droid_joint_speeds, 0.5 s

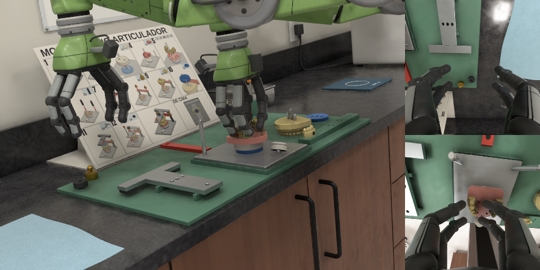R joints -45 17 50 35 133 133 -102, 440 172 78, -6 -1 -100, 15 -99 0, 29, tips 19 -19 146, 18 26 148, -18 19 147, -18 -19 146. L joints 25 22 51 37 124 143 10, 569 421 144, 0 0 -100, -2 100 0, 80, tips 18 48 147, 18 -48 147, -18 -48 147, -18 48 146. Torso joints 805. Base. Camera -199 929 327, 69 -68 -25, -72 -68 -13

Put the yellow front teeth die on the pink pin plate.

[0.07, -0.18, 0.29, 0.07, -0.21, 0.36, 0.21, 0.78, 0.000, -0.005, 0.000, 0.000, -0.009, -0.001, 0.000, 0.005, 0.000, 0.000, -0.005, 0.000, 0.00, 0.00, 0.00, 0.00, 0.00, 0.00, 0.00, 0.36, 0.000, 0.000, 0.000, 0.000, 0.000, 0.000, 0.000, 0.000, 0.000, 0.000, 0.000, 0.000, 0.000, 0.000, 0.000, 0.000]
